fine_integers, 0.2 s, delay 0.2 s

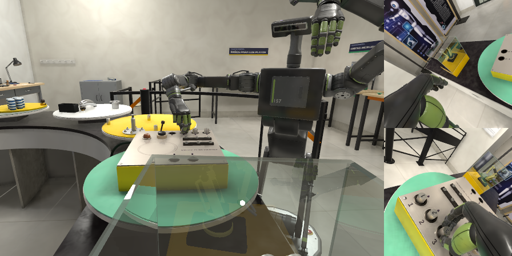R 456 -377 195, 0 -1 -100, 58 81 -1, 15, tips 15 31 124, 24 62 125, 6 60 125, -10 43 56, -22 41 51. L 477 95 503, 0 0 -100, -100 0 0, 96, tips 15 12 123, 21 -106 124, 4 -106 125, -13 -107 122, -28 -104 102. Base. Camera 1272 104 464, -85 -46 -27, -47 88 0
45557,-37694,19521,-9570,-29920,93,1451,1525,3141,12386,2373,6151,12540,624,6032,12499,-990,4343,5567,-2160,4139,5073,47701,9510,50281,22219,-22203,-42,9600,1505,1199,12309,2108,-10564,12424,399,-10618,12530,-1253,-10691,12154,-2814,-10437,10222,0,0,0

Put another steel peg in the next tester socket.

45546,-37699,19488,-9569,-29915,95,2927,1520,2198,12419,2389,7072,12521,622,7087,12523,-990,4243,5768,-2104,4098,5117,47705,9517,50282,22221,-22205,-17,9600,1505,1199,12309,2108,-10564,12424,399,-10618,12530,-1253,-10691,12154,-2814,-10436,10222,-14,-9,0
